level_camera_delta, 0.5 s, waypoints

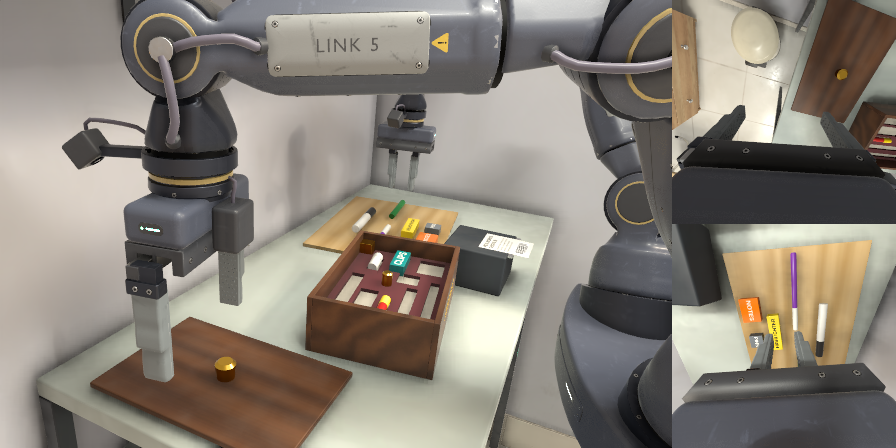R 152 289 1030, 0 100 0, -95 0 33, 29. L -105 239 380, 0 100 0, 26 0 96, 110. Base. Camera 416, 2 35 94, 100 -5 0

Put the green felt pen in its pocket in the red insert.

R512527622500500500500 L500500500500500500500 B500500500
